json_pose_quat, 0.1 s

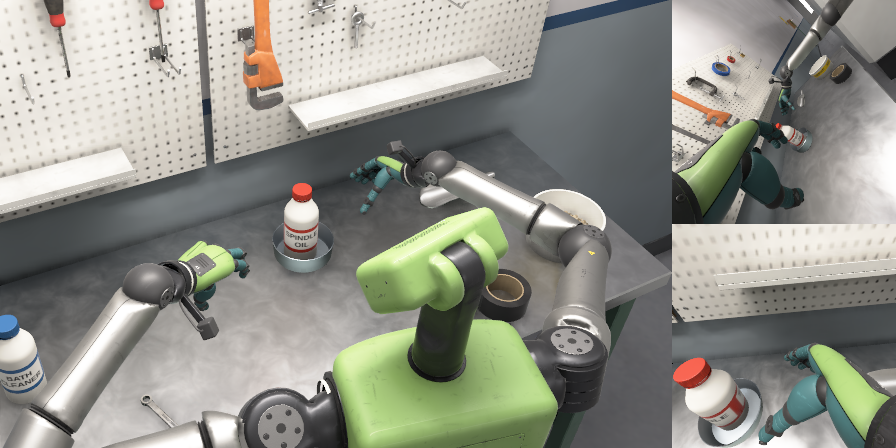R 723 -116 1056, 8 64 -77, 99 -14 0, 96, tips 15 -12 123, 21 106 124, 4 106 125, -13 107 122, -28 103 103. L 385 246 1183, 40 -14 -91, -48 81 -34, 70, tips 15 -4 124, 23 -89 126, 6 -89 125, -10 -40 66, -21 -39 59. Camera -570 366 2199, 70 -23 -67, -27 -96 5
{"right": {"position": [0.723, -0.116, 1.056], "rotation": [0.225, -0.709, -0.618, -0.256], "gripper": 0.096, "thumb": [0.015, -0.012, 0.123], "index": [0.021, 0.106, 0.124], "middle": [0.004, 0.106, 0.125], "ring": [-0.013, 0.107, 0.122], "little": [-0.028, 0.103, 0.103]}, "left": {"position": [0.385, 0.246, 1.183], "rotation": [0.173, -0.279, 0.936, -0.129], "gripper": 0.070, "thumb": [0.015, -0.004, 0.124], "index": [0.023, -0.089, 0.126], "middle": [0.006, -0.089, 0.125], "ring": [-0.010, -0.040, 0.066], "little": [-0.021, -0.039, 0.059]}}

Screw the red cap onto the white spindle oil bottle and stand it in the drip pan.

{"done": true}
